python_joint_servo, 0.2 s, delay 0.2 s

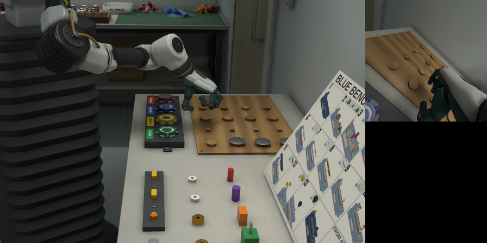R joints -31 49 117 11 -54 55, 331 -422 42, 0 0 -100, 93 -37 0, 29, tips 16 16 107, 16 77 108, 6 43 74, -10 40 66, -21 39 59. Torso joints 457. Base. Camera -411 -1452 551, 50 77 -39, 84 -54 2
arm.servo_j([-0.538, 0.855, 2.048, 0.194, -0.939, 0.963])
arm.gripper.move(0.029)
arm.move_thumb(0.016, 0.016, 0.107)
arm.move_index(0.016, 0.077, 0.108)
arm.move_middle(0.006, 0.043, 0.074)
arm.move_ring(-0.010, 0.040, 0.066)
arm.move_little(-0.021, 0.039, 0.059)
torso.move(0.457)
base.move(0.000, 0.000, 0.000)

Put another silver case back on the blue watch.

arm.servo_j([-0.488, 0.973, 1.863, 0.208, -1.018, 1.346])
arm.move_thumb(0.016, 0.015, 0.107)
arm.move_index(0.015, 0.077, 0.108)
arm.move_little(-0.022, 0.040, 0.059)
